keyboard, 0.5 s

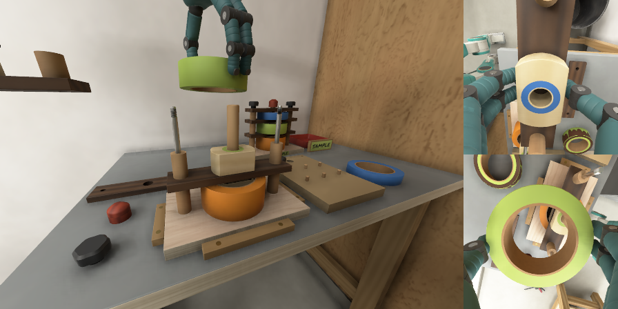R -29 -53 285, 8 99 7, 67 0 -75, 103, tips 0 -62 146, 12 59 147, -12 59 147. L -279 -29 166, -1 100 0, -35 0 94, 42, tips 0 29 145, 12 -29 146, -12 -29 146. Base. Head -25 18. Camera 1007, 0 32 95, 100 0 0

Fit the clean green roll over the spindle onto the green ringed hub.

R> d28 f59 s37 i1 e19 l1 x15 L> x15
